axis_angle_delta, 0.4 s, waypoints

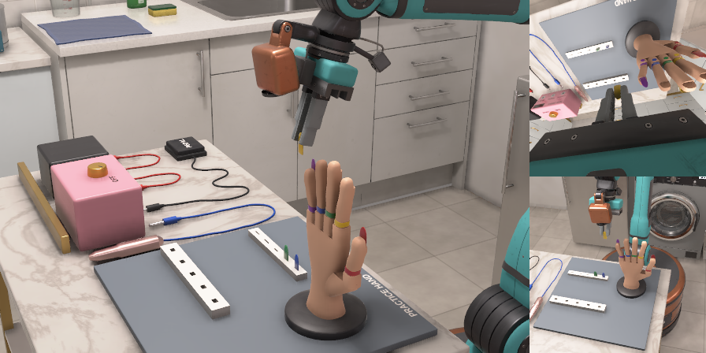R 509 1 267, 30 1 -95, -8 100 -1, 12. Camera 965 978 674, -34 -85 -40, -93 38 -1

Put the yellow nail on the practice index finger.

position: -0.5 13.4 5.7; rotation: 0.96 0.06 0.26 0.4; gripper: 0.0
